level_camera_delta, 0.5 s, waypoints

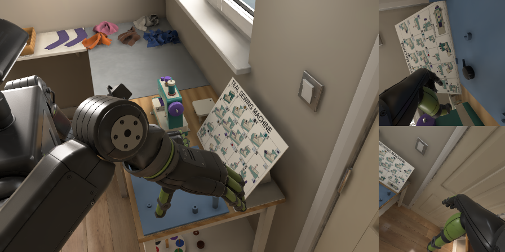R 7 419 312, 0 100 0, 96 0 29, 96, tips 15 -12 123, 21 106 124, 4 106 125, -13 107 122, -28 104 102. L -51 835 906, 24 48 84, -97 7 23, 33, tips 15 -14 124, 15 -80 125, 6 -43 74, -10 -40 66, -21 -40 59. Base. Camera 930, -1 64 77, 100 1 0

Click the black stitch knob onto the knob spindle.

R500500501 L502518474464549531501t500500500i500500500m499500500r501500500l500500500 B500500500
